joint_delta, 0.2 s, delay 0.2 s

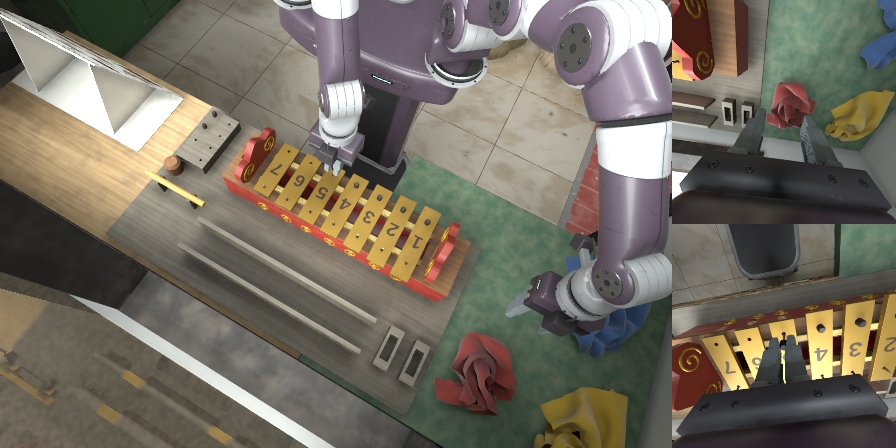R joints -43 24 30 96 -1 31 43, 341 70 931, 1 -1 -100, -2 100 -1, 10. L joints 41 41 12 69 5 54 -44, 458 519 1007, 10 -1 -99, -1 100 -1, 50. Torso joints 734. Base. Camera 716 249 1675, -33 -14 -93, -50 87 5

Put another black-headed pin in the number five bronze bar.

R500526514490499469501490 B500500500
